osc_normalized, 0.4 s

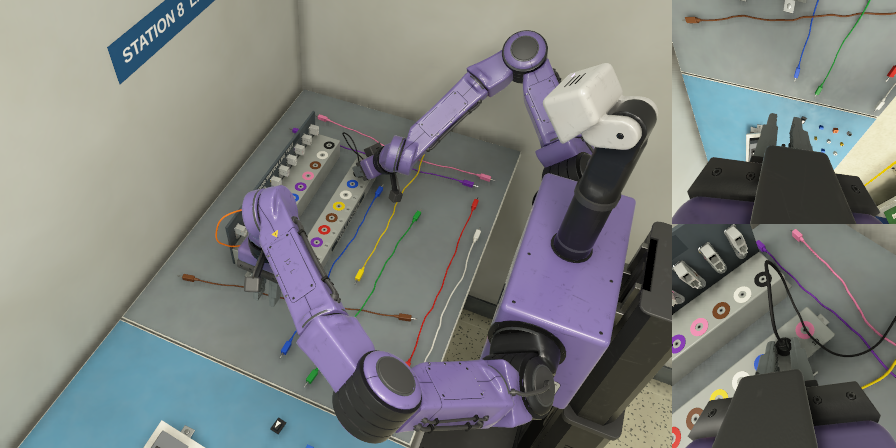R 550 -291 63, 58 -34 -74, -51 -86 0, 21. L 519 238 232, 7 11 -99, -100 -2 -7, 21. Base. Camera 149 740 1149, 27 -59 -76, -91 -42 0

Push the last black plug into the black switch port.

[-0.070, -0.022, 0.267, -0.074, 0.122, 0.113, 0.56, 0.000, 0.000, 0.000, 0.000, 0.000, 0.000, 0.56, 0.000, 0.000, 0.000]
